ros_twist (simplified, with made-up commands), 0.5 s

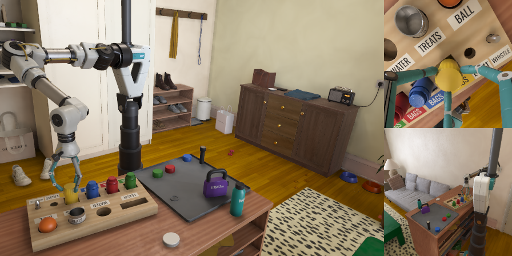R 340 -587 103, 0 0 -100, -100 -6 0, 49, tips 0 -29 200, 28 17 199, -27 15 199. Base. Camera 1262 -1061 738, -56 75 -35, 78 62 8

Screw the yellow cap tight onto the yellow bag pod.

twist: {linear: {x: 0.001, y: -0.002, z: -0.008}, angular: {x: 0.00, y: 0.00, z: -0.85}}
gripper: {position: 0.030}
thumb: {thumb_x: 0.000, thumb_y: 0.043, thumb_z: -0.015}
index: {index_x: -0.069, index_y: -0.037, index_z: -0.023}
middle: {middle_x: 0.067, middle_y: -0.040, middle_z: -0.023}
cmd_vel: {linear: {x: 0.000, y: 0.000}, angular: {z: 0.000}}
